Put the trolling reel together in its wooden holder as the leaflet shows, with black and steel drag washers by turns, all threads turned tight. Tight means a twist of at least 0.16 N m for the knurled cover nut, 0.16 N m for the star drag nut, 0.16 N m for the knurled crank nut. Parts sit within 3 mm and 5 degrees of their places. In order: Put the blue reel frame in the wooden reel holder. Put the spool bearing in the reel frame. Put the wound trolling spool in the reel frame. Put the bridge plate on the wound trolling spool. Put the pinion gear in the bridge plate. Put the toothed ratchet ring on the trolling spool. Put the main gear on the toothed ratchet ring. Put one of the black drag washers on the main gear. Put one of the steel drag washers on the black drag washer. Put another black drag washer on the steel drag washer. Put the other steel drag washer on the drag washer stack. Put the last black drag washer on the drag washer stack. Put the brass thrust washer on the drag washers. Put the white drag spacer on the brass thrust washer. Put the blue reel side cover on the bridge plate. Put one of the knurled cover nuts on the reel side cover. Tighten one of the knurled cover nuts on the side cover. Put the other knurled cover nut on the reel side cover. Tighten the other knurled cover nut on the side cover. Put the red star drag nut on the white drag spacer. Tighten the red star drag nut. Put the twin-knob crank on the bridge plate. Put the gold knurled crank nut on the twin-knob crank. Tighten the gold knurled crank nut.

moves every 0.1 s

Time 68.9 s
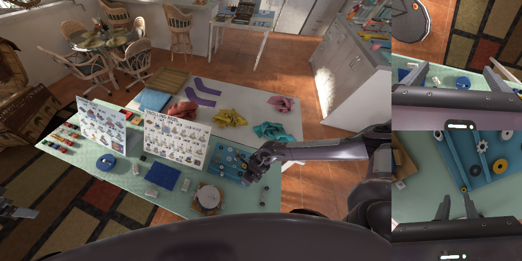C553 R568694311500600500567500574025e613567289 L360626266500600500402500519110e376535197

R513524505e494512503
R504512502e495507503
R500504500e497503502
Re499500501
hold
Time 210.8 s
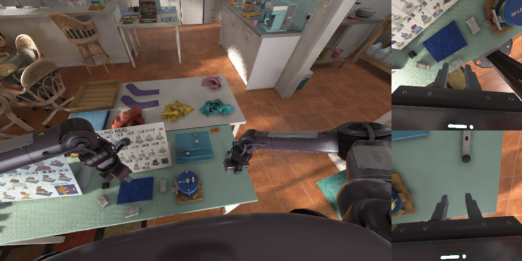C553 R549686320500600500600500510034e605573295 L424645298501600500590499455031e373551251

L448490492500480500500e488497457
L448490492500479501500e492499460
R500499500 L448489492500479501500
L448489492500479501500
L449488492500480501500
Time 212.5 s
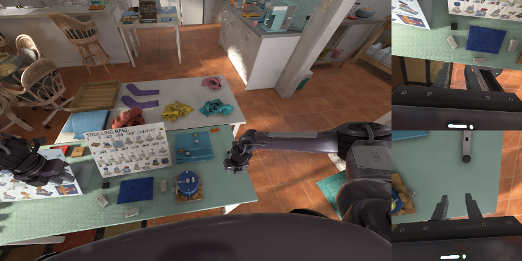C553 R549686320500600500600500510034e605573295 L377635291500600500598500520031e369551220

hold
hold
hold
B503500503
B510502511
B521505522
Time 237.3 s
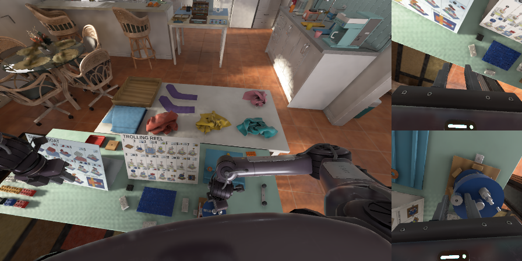C553 R523682284500600500534500406031e595592292 L377635291500600500598500520031e369551220

R501500499501444500500
R501499499501444500500e495489513
R501499499500445500500
R501499500500445500500
R501500499500444500500
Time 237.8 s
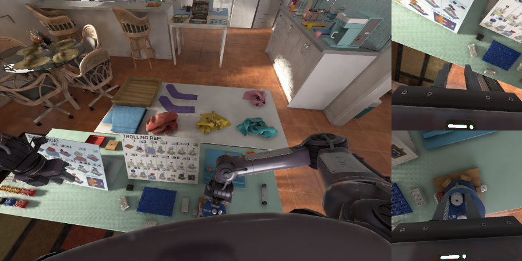C553 R523681284500600500599500484031e592587297 L377635291500600500598500520031e370551220

R501500499500444500500
R501499499500445500500e492487512
R502499499501444500500
R501500500501444500500
R501500499500445500500
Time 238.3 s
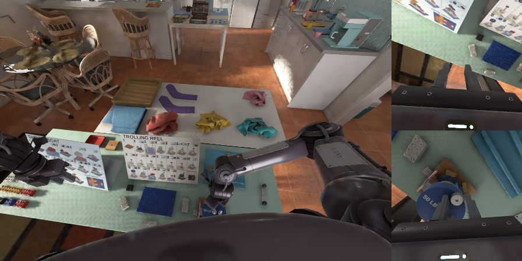C553 R523682284500600501562500578031e588581303 L377635291500600500598500520031e370551220

R501499499500445500500
R501500499500444500500
R501500499500444500500e487484513
R502499500500444500500
R501499500500444500500
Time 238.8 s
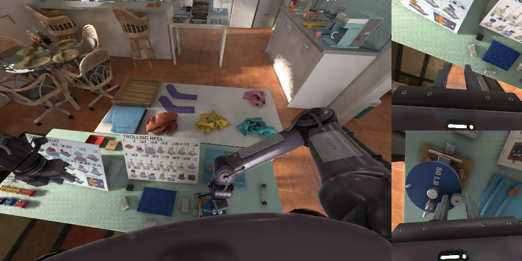C553 R522682284499600500473500596031e582573309 L377635291500600500598500519031e370551220

R501500499500445500500
R501500499500449500488
R501499499500468500500
R501499499500488500500
hold
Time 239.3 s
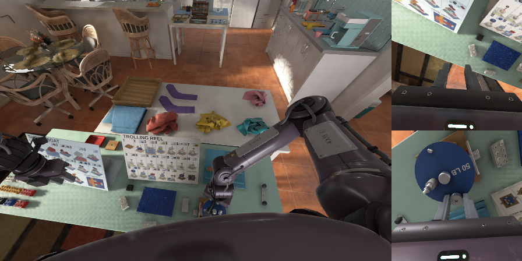C553 R523682284500600500411500546022e577568313 L377635291500600500598500520031e370551220

hold
hold
R501500499500501500496
hold
hold
R501500499500523500500
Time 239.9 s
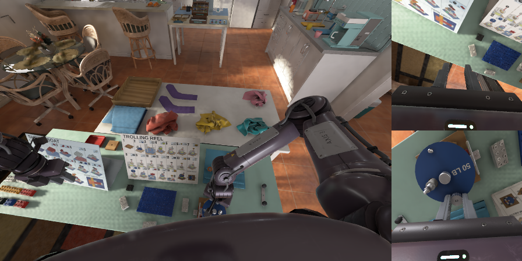C553 R523682284500600500411500546022e577568313 L377635291500600500598500520031e370551220

R501500499500547500500
R501500499500555500500
R501500499500555501500
R501500499500556501500
R501500499500556500500
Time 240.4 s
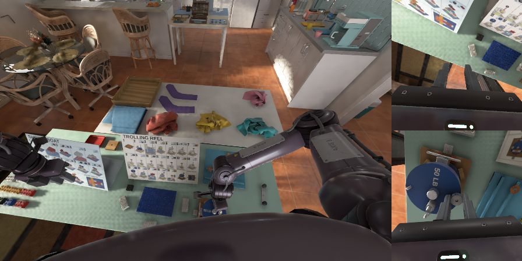C553 R523682284500600500489500599022e585576307 L377635291500600500598500519031e370551220

R501500499500556500500
R501500499500556501500e508511490
R501500498500555501500
R501500498500555500500
R501500498500556500500
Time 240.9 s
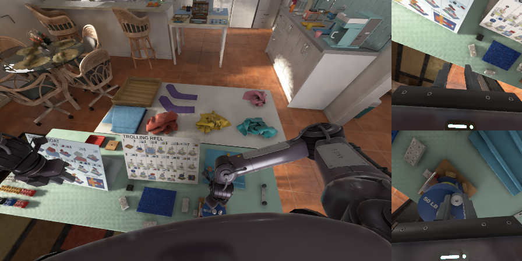C553 R523682284500600500574500567022e590583301 L377635291500600500598500520031e370551220

R501500498500556501500
R500500498500556501500e505509491
R500500498499555500500
R500500498499555501500
R500500498500556501500
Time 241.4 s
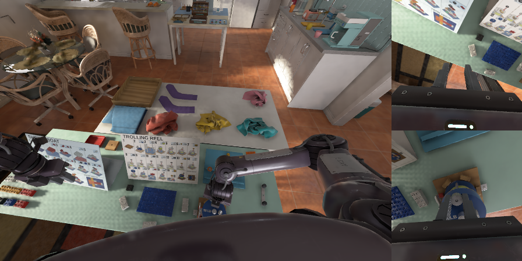C553 R523682284500600500591500459022e593588296 L377635291500600500598500520031e369551220

R500500498500556500500
R500500498500556501500e502508492
R500500498500556501500
R500500498499555501500
R500500498499555501500
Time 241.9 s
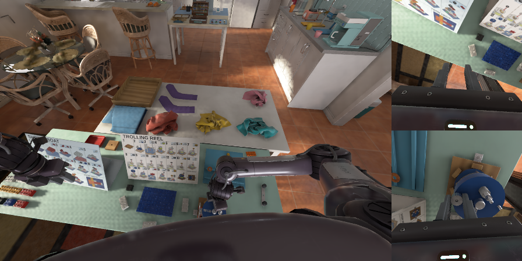C553 R523682284500600500508500400022e595593290 L377635291500600500598500520031e369551220

R500500498500556501500
R500500498500556500500
R500500499499556501500e500507492
R500500499500556501500
R500500499500552501510
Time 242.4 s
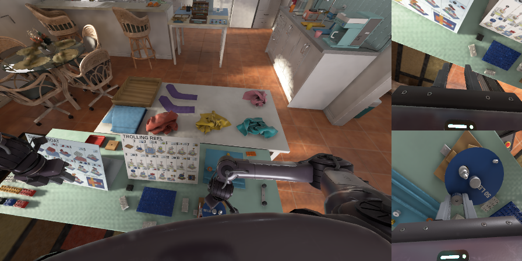C553 R523682284500600500417500444022e596598284 L377635291500600500598500520031e369551220

R500500499500532501509
R500500499500511500500
hold
R501500499500496500500
R501500499500476501500
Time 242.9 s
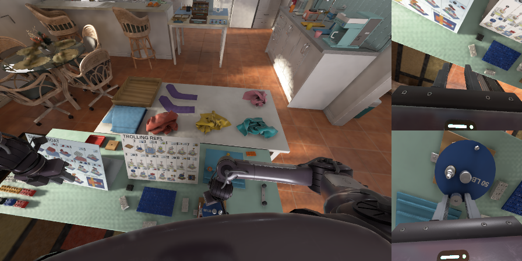C553 R523682284500600500405500468031e596600283 L377635291500600500598500520031e370551220

R501499499500455501500
R501499500500446500500e498490513
R502500499500445499500
R501500499500445500500
R501500499500444500500
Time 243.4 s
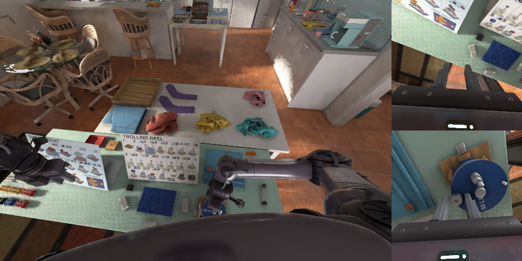C553 R522682284500600500472500404031e596595288 L377635291500600500598500520031e370551220

R501499500501444500500
R501499499501444500500e496489513
R501499499500444500500
R501500500500445500500
R501500499500445500500
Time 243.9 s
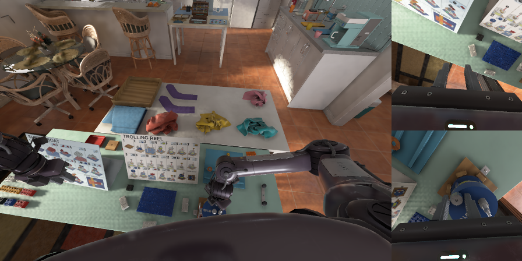C553 R523682284500600500570500428031e594590294 L377635291500600500598500520031e369551220

R501499499500444500500
R501499499500444500500
R501500499500445500500e494488513
R501500499500445500500
R501499499500444500500
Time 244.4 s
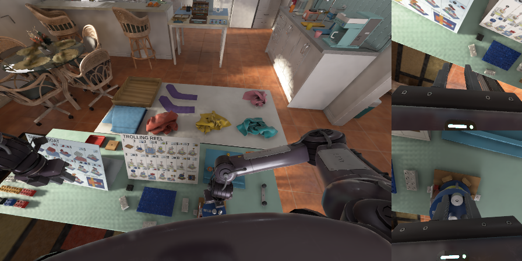C553 R522682284500600500597500525031e591585300 L377635291500600500598500520031e370551220

R501499499501444500500
R501500500501444500500
R502500499500444500500e491486512
R501500499499445500500
R501499500500445500500
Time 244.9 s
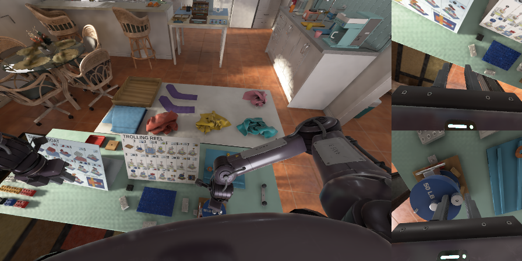C553 R522682284500600500525500597031e586578306 L377635291500600500598500520031e370551220

R501499500500444500500
R501500499500444500500
R501500499500445500500
R501499499500445500500
R501499499500448500483
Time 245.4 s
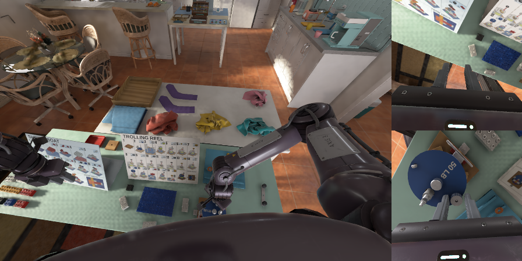C553 R523682284500600500428500570031e580571311 L377635291500600500598500520031e370551220

R501500499500468500500e489489507
R502500499500489500500
hold
hold
hold
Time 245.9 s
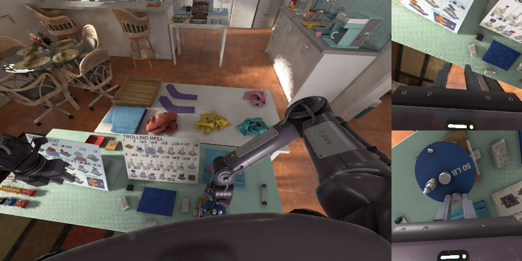C553 R523682284500600500411500546021e577568313 L377635291500600500598500520031e370551220

hold
hold
R501499499500523500490
R501500499500547500500
R501500499500555501500
R501499499500555501500
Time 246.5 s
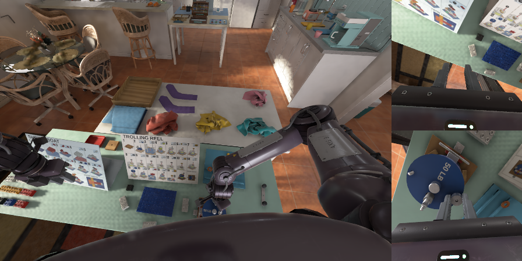C553 R523682284500600500458500591021e582573309 L377635291500600500598500520031e370551220

R501500499500556501500
R500500499500556500500
R500500499500556500500
R500500499500556501500e508511491
R501500499500555501500
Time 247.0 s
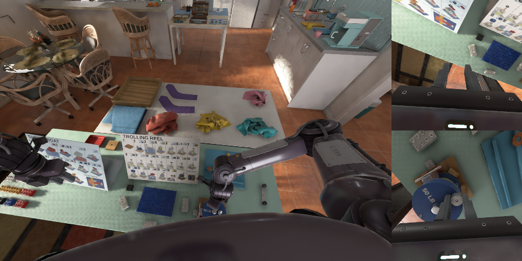C553 R523682284500600500559500581021e588580304 L377635291500600500598500520031e370551220

R501500498500555501500
R500500498500556501500
R500499498500556501500
R500500498500556501500
R500500498500555501500e504508491
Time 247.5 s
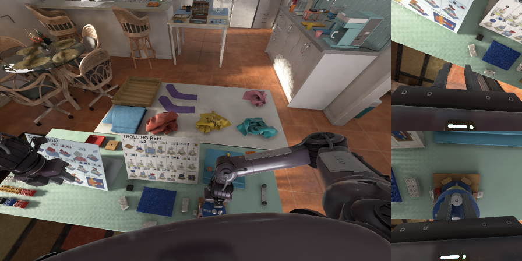C553 R523682284500600500599500488021e592587297 L377635291500600500598500519031e369551220

R500499498500555501500
R500500498499556501500
R500500498499556501500
R501499499500556501500
R501499499500556501500e501507492
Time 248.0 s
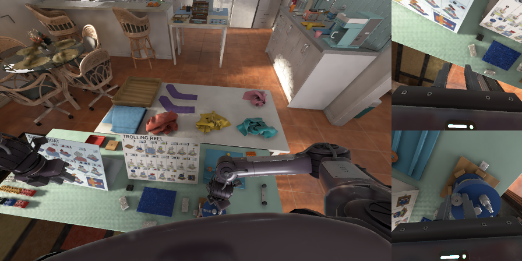C553 R523682284500600500539500408021e595592292 L377635291500600500598500520031e369551220

R500500499500556501500
R500499499500555500500
R500499499500556501500
R500500499500557501500
R500500499500557501500
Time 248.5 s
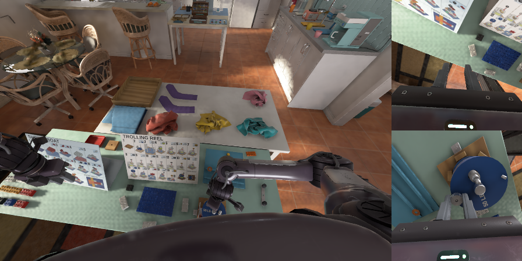C553 R522682284500600500440500420022e596597286 L377635291500600500598500520031e369551220

R500500499500557500500e500507492
R501500498499553500490
R500500498500533501500
R500500498500512501500
hold
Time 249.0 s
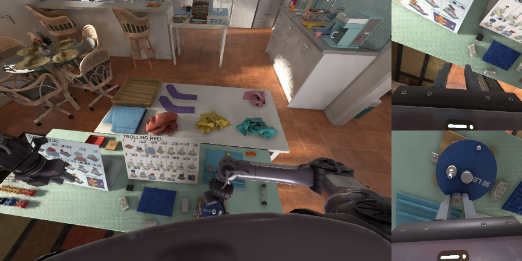C553 R523682284500600501405500470021e596600282 L377635291500600500598500520031e369551220

hold
hold
hold
R500500498500500500510
hold
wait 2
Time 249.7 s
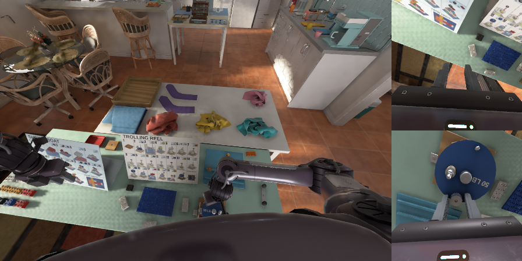C553 R522682284500600500405500470031e596600282 L377635291500600500598500520031e369551220

hold
hold
R502494500e500496506
R502485500e499491513
R501476500e497486518
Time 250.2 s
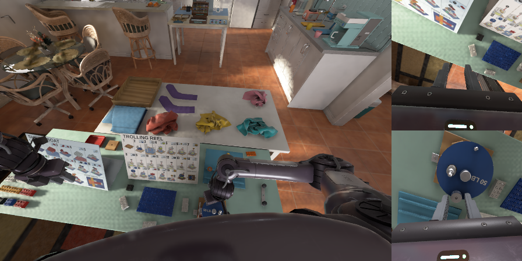C553 R522678284499600500405500470031e596598285 L377635291500600500598500520031e369551220

R501471499e496482522
R503475503500492500503e498477524
R508486511500478500500e502472521
R512499518500466499500e507476513
R514509523500459500500
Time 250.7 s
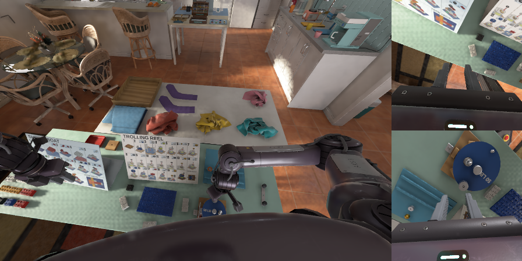C553 R526671290500600501423500437034e597585295 L377635291500600500598500520031e370551220

R515514525500456500500
R514515525500455500500
R514515525500455500500
R514515525500455500500
R514514526501455500500e501490505
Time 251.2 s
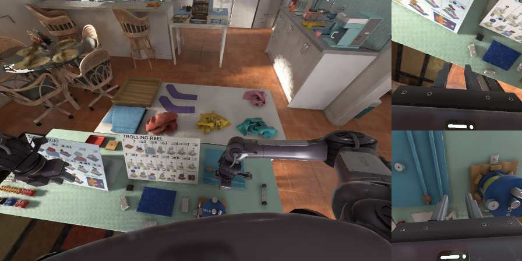C553 R533679304500600500496500400034e601581294 L377635291500600500598500520031e369551220

R514513526501455500500e499489507
R515512526500455500500
R515512526500455500500
R515512526501455500500
R514510526501455500500
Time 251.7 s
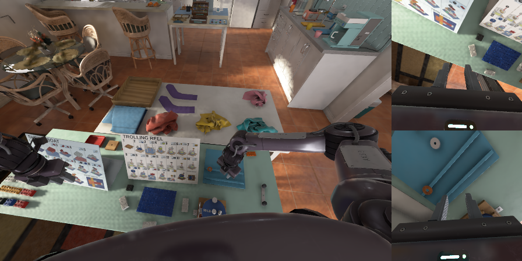C553 R540686319500600500573500431034e600576297 L377635291500600500598500520031e369551220

R515509526500454500500
R515509527500455500500e491491511
R514509527501455500500e489491512
R515509527501455500500e488493511
R515510526500455500500e486495511
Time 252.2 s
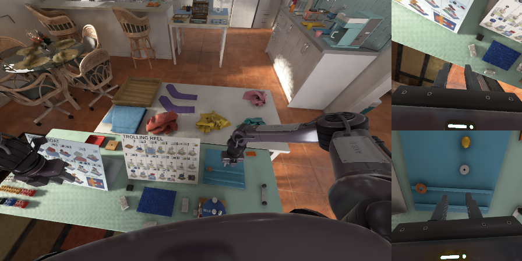C553 R548692334500600500600500510034e595572303 L377635291500600500598500520031e369551219

R515511525500455500500e484497511
R513514522500456500500e481500511
R510518518501458500500e481506508
R506518511501468500500e485512503
R503514503500484500500e490512500
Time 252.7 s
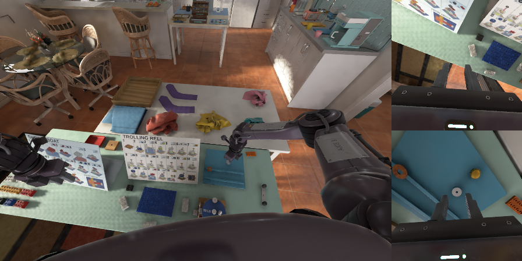C553 R553701344500600500569500572034e587574307 L377635291500600500598500520031e370551219

R501507499
R501502498
hold
hold
R501508500
R501515500500501500500
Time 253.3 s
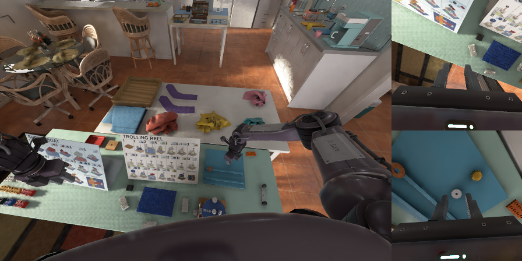C553 R553703344500600500568500573034e585576307 L377635291500600500598500520031e369551219

R501514498
R501509499
R501509499
R501508499
hold
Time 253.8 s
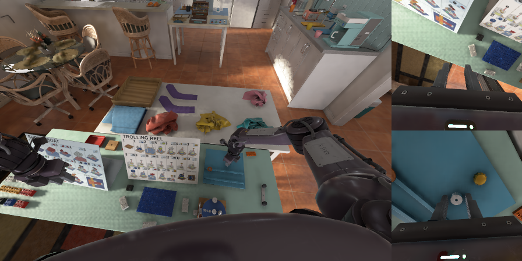C553 R553710344500600500569500572034e581581306 L377635291500600500598500520031e369551219

R501501499
R500500499501500500484
hold
hold
hold
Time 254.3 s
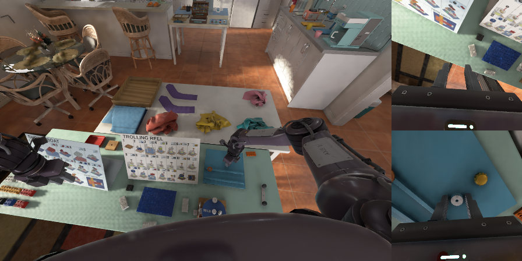C553 R553710344500600500569500572034e581581306 L377635291500600500598500520031e369551219

hold
hold
hold
hold
R501484499500500500495
R501467498500497500500
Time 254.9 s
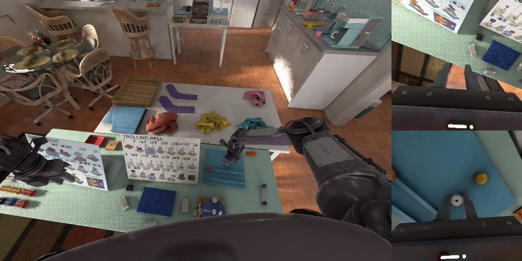C553 R553709343500600500569500572023e583579306 L377635291500600500598500520031e369551219

R501455492500480500500
R500450483499462500500e526466498
R498450473499454500500e530469491
R496453465499453500500e528473488
R496455461499459500500
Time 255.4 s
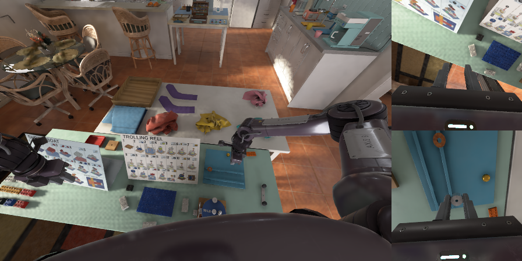C553 R551682333500600501511499599023e599562303 L377635291500600500598500520031e369551219

R496458462500466500500
R497470472500468500500
R499483484499471499500
R500493493499482499500
hold
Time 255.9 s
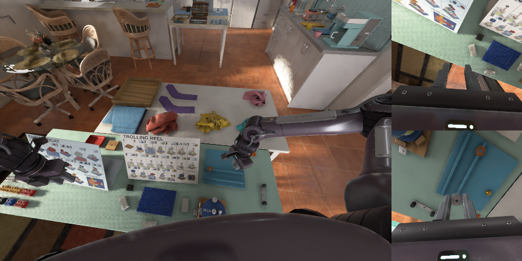C553 R550668322500600500459499591023e605554299 L377635291500600500598500519031e369551220

R501499499
hold
hold
hold
R501500499 B498502500
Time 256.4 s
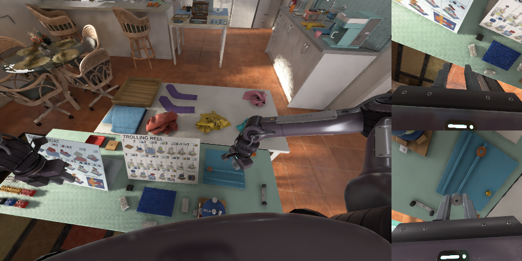C553 R550668321500600500458500591023e605553299 L377635291500600500598500520031e369551220

B493509500
B486520499
B478530499
B472538499
B467544499
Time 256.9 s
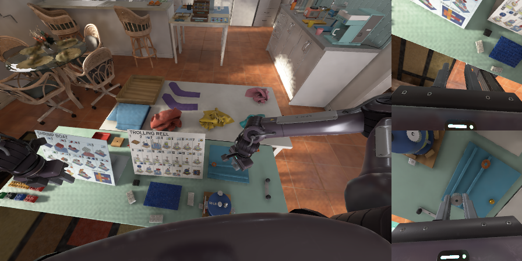C553 R549668320500600500458500591023e604553297 L376635290499600500598501520031e368551217

B464548498
B462550498
B463549499
B465547499
B468543499
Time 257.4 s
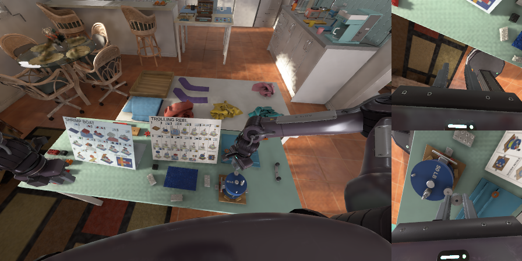C553 R550668321500600500458500591023e606553299 L377635291500600500598500519031e370551220

B473536498
B479528499
B486519500
B494508500
hold
